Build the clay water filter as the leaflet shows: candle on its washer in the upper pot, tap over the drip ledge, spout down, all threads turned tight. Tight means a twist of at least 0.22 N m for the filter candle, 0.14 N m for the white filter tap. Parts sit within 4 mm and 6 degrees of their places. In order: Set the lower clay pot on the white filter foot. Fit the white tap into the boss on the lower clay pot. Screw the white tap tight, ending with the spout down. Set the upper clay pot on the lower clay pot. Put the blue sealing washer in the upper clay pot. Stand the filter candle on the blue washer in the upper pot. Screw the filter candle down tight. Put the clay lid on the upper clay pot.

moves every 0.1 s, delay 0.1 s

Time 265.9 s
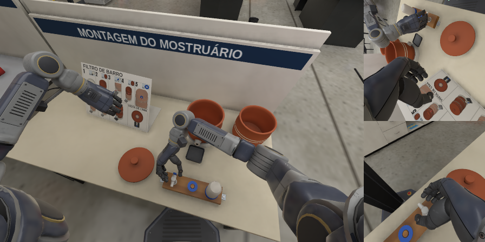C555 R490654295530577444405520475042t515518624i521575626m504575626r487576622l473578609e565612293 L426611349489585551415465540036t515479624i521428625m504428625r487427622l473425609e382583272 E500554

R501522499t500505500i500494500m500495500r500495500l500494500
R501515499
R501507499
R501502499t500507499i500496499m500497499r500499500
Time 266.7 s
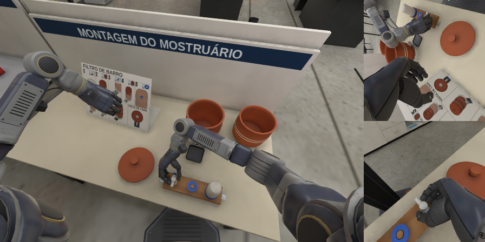C555 R490665295530577444405519476027t515526624i521567626m504568625r487569622l473571609e563614291 L426611349489585551415465540036t515479624i521428625m504428625r487427622l473425609e382583272 E500554

Rt500504500i500494500m500495500r500495500l500495500
Rt500498500m500495500r500495500l500495500
Rt500502500i500498500m500499500r500494500l500494500
Rt501508498i500497498m501499499
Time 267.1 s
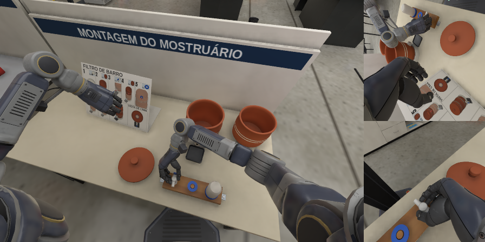C555 R490664295530577444405519476020t515527624i521562626m504563626r487563622l473564609e563614291 L426611349489585551415465540036t515479624i521428625m504428625r487427622l473425609e382583272 E500554

Rt501516496i499496498
Ri499495498m500497498
Ri499493498m500494498r500498500l500499500
Ri500492497m500492497
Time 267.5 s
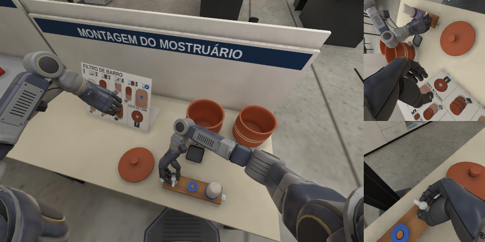C555 R490664295530577444405519476017t515531623i521562625m504565626r487559622l473560609e563614291 L426611349489585551415465540036t515479624i521428625m504428625r487427622l473425609e382583272 E500554

Rl500499500
Ri500492498
R501498499t502511497
R501493499
R501487500e504495505
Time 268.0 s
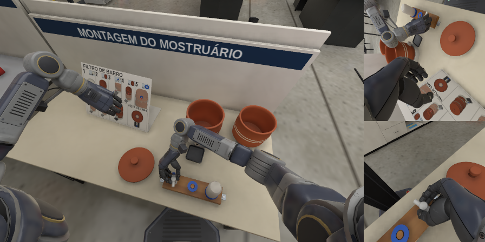C555 R490664295529577444405519476017t515531624i521561625m504564626r487557622l473559609e563614291 L426611349489585551415465540036t515479624i521428625m504428625r487427622l473425609e382583272 E500554

R501478500501500500500
R499471500504500500500
R491474501513499500500
R482481502523497501500
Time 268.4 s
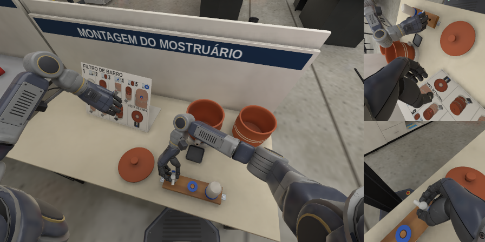C555 R489655295529579446405519476016t516531624i521561625m504563625r487557622l473559609e565612292 L426611349489585551415465540036t515479624i521428625m504428625r487427622l473425609e382583272 E500554

R475490503532496501500
R471496504538495501500
R469500505540495502500e485489513
R469503505541495503500e480491512
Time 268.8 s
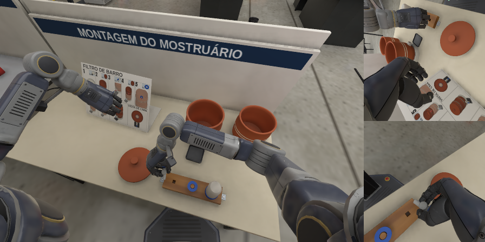C555 R479651299531594488406528482016t516531624i521561625m504563625r487557622l473559609e562608297 L426611349489585551415465540036t515479624i521428625m504428625r487427622l473425609e382583272 E500554

R469505505541495502500e473494508 Le499496502
R467506506540495502500e466496504
R466508507539495503500e461498500
R467509507537496502500e460499497
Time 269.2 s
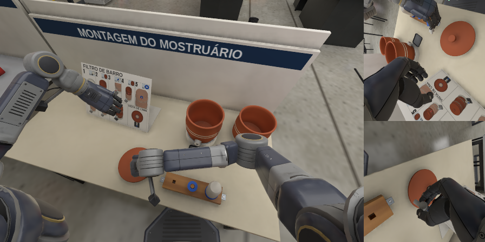C555 R464653304526584547406533494016t516531624i521561625m504563625r487557622l473559609e550605301 L426612349489586551415465540036t515479624i521428625m504428625r487427622l473425609e382582272 E500554

R472507506530497502500
R480506505521497501500
R491504503511498500500
hold
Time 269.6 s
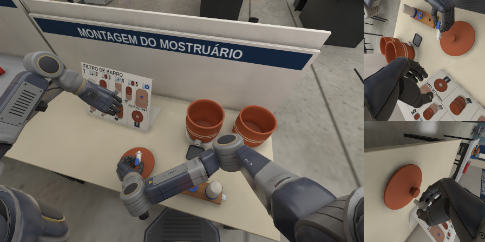C555 R452654308521556580405531503016t516531624i521561625m504563625r487557622l473559609e535605299 L426611349489585551415465540036t515479624i521428625m504428625r487427622l473425609e382582272 E500554

hold
hold
hold
hold
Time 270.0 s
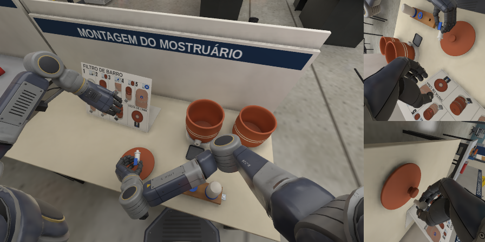C555 R451655309520553582405531503016t516531624i521561625m504563625r487557622l473559609e534605299 L426611349489585551415465540036t515479624i521428625m504428625r487427622l473425609e382582272 E500554

B500500497
B500498487
B500495473
B499492459
B499490447
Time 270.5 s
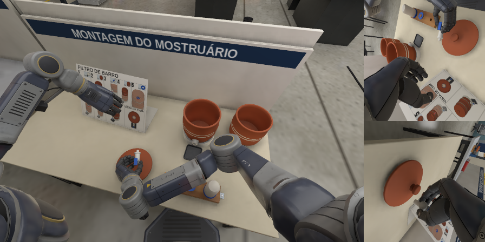C555 R451655309520553582405531503016t516531624i521561625m504563625r487557622l473559609e535605299 L426612349489585551415465540036t515479624i521428625m504428625r487427622l473425609e383582272 E500554

B499489438
B499488433
B499487430
B499487429
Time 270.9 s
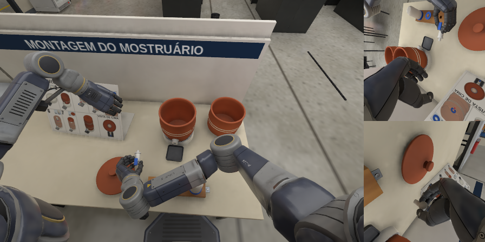C555 R451655309520554582405531503016t516531624i521561625m504563625r487557622l473559609e534605299 L426611349489585551415465540036t515479624i521428625m504428625r487427622l473425609e382582272 E500554

B499487431
Rt500511497m500492497r500499500l500499500 B499488437
B499490446
B499493458
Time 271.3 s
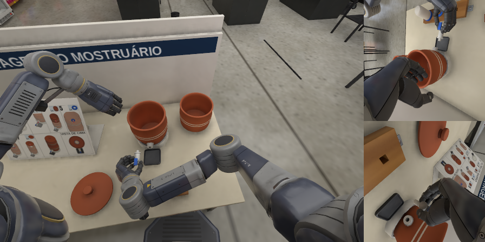C555 R451655309520554582405531503016t516531624i521561625m504563625r487557622l473559609e534605298 L426611349489586551415465540036t515479624i521428625m504428625r487427622l473425609e382582272 E500554

B499495470
L499499499500500500500 B500497484
L500499499
hold
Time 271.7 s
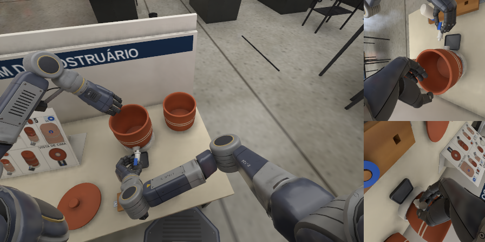C555 R450655309520553582405531503016t516531624i521560625m503563625r487556621l473558609e534605299 L426611349488586550415465540036t515479624i521428625m504428625r487427622l473425609e382582272 E500554

R501500500 L501500499
hold
hold
hold
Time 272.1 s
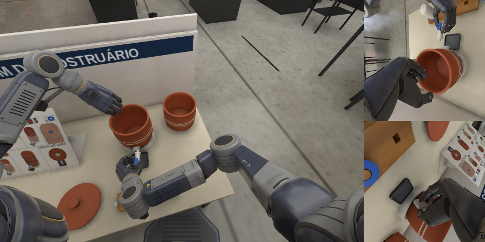C555 R451655309520553582405531503016t516531624i521560625m503563625r487556622l473558609e534605299 L426612349489586550415465540036t515479624i521428625m504428625r487427622l473425609e382582272 E500554

hold
hold
R499506498498497499500t499512497
R497514498496495499500
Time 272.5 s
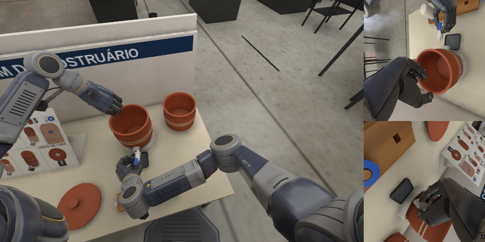C555 R451655309520554582405531503016t516531624i521560625m503563625r487556621l473558609e534605299 L426611349489586550415465540036t515479624i521428625m504428625r487427622l473425609e382582272 E500554

R496520498494493499500
R496521499493492498500
R497513504496494499500
R498504507
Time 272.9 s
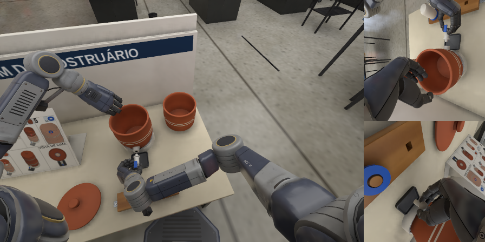C555 R448664308513560579406533490016t515531624i521560625m503563625r487556622l473558609e536606299 L426611349488586550415465540036t515479624i521428625m504428625r487427622l473425609e382582272 E500554

R499500505
hold
hold
hold
R501500501
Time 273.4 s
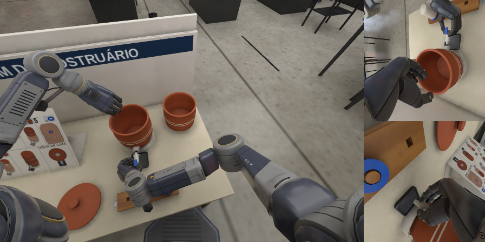C555 R448664310512561579406533489016t515531624i521560625m503563625r487556622l473558609e537605299 L426611349488586550415465540036t515479624i521428625m504428625r487427622l473425609e382582272 E500554

R500500503500501500500
R500500504
R500499503
hold
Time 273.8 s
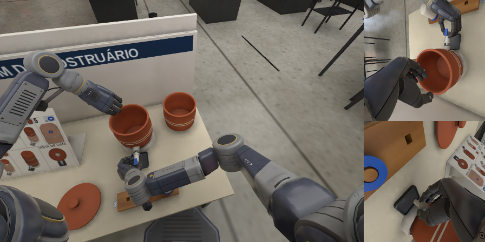C555 R447665312513561579406533490016t515531624i521560625m503563625r487556622l473558609e536605299 L426611349488586550415465540036t515479624i521428625m504428625r487427622l473425609e382582272 E500554

R501499501
hold
R501500500
R500500500
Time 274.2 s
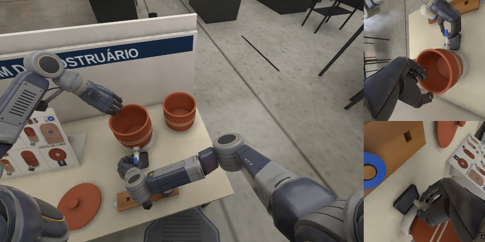C555 R447665313513561579406533490016t515531624i521560625m503563625r487556622l473558609e536605299 L426611349488586550415465540036t515479624i521428625m504428625r487427622l473425609e382582272 E500554

R501500500
R501499501
hold
R500499500
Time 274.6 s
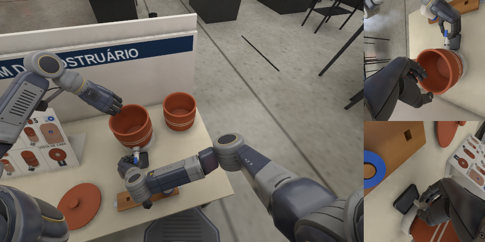C555 R447665313513561579406533490016t515531624i521560625m503563625r487556622l473558609e537605299 L426611349488586550415465540036t515479624i521428625m504428625r487427622l473425609e382582272 E500554

hold
hold
hold
R501499501
R501499502500500502500
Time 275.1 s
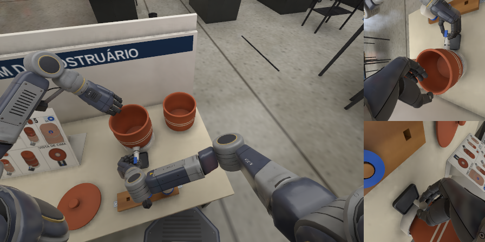C555 R447665313513561579406533490015t515531624i521560625m503563625r487556621l473558609e536605300 L426611349488586550415465540036t515479624i521428625m504428625r487427622l473425609e382582272 E500554

R501499502499500507500e510501501
R502499501497500513500
R502499501496500520500
R503499501495500525500t499509498i500496499m501494497
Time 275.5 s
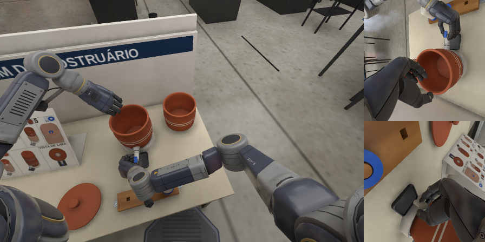C555 R447665314506563577403523489015t515531624i521560625m503563625r487556622l473558609e541606300 L426612349489586551415465540036t515479624i521428625m504428625r487427622l473425609e382582272 E500554

R503499501495500524500t500503499i500499499m500498499
R502499501496500520500t500499500i500501500m500501500r500501500l500501500e528518479
R501500500499500511500t500498500i500502500m500502500r500503500l500503500
Rt500497500i500504500m500503500r500504500l500504500
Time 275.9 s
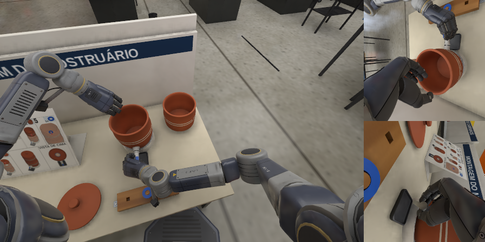C555 R447664314484567572401489489017t515529624i521560625m503563626r487556622l473558609e556614291 L426612349489586550415465540036t515479624i521428625m504428625r487427622l473425609e382582272 E500554

R500501500501500499500t500496500i500505500m500504500r500505500l500505500
R500502499502500497500t500488500i500514500m500511500r500514500l500512501
R499503498505501495500t500482500i500520500m500514500r500520500l499522501
R497505498507501493500m500515500
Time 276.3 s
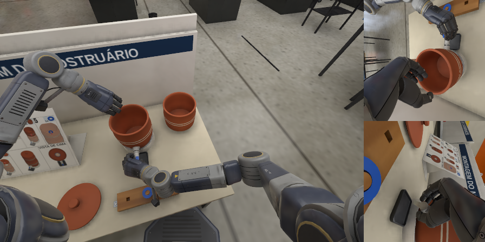C555 R447665314483566573401488488028t515524624i521567625m503569626r487563622l473565609e556615290 L426611349489586550415465540036t515479624i521428625m504428625r487427622l473425609e382582272 E500554

R496507497508500491500t500491500i500510500m500510500r500512500l500514499
R496508498509500489500r500508500
R496509498511500487500
R495509498511500487500
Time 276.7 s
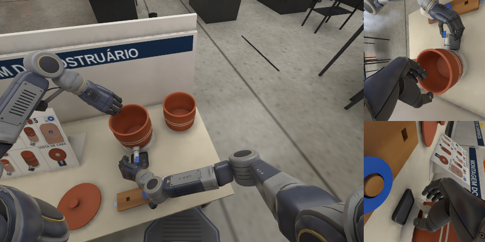C555 R445668314493558581401503489059t515509624i521584625m503584626r487582622l473585609e548615291 L426611349488586550415465540036t515479624i521428625m504428625r487427622l473425609e382582272 E500554

R495509497510501488500l500501500
R495508497509501490500e474495499
R491507497505500494500
R487507496
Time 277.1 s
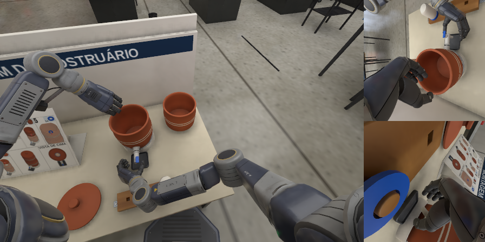C555 R443672314503545589403523492060t515509624i521584625m503584626r487585622l473587609e536613291 L426611349488586550415465540036t515479624i521428625m504428625r487427622l473425609e382582272 E500554

R484503495
R483497496
R484492496
R487487496
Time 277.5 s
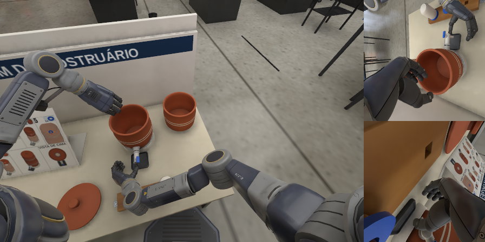C555 R436673312504544590404525492061t515508624i521584625m503584626r487585622l473587609e528612289 L426611349488586550415465540036t515479624i521428625m504428625r487427622l473425609e382582272 E500554

R492483498
R497481499t499502500
R503481500
R508482502
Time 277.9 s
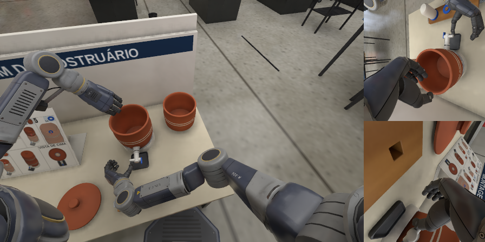C555 R432667311504544589403525492059t517509624i521584625m503584626r487585622l473587609e525610290 L426611349489586550415465540036t515479624i521428625m504428625r487427622l473425609e382582272 E500554

R514485503t497500500e513498509
R517490503
R519496504t497498500
R520502504t498496500
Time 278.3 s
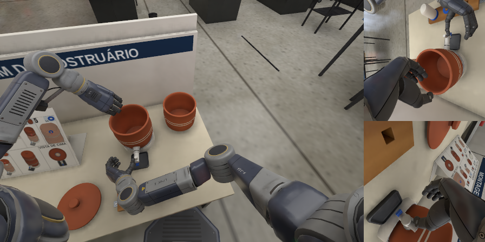C555 R437660313503544590403524492056t515513624i521584625m503584626r487585622l473587609e531609293 L426611349489586550415465540036t515479624i521428625m504428625r487427622l473425609e382582272 E500554

R517509502t499495500
R514513501t501495500
R509516501
R505517500t503497500
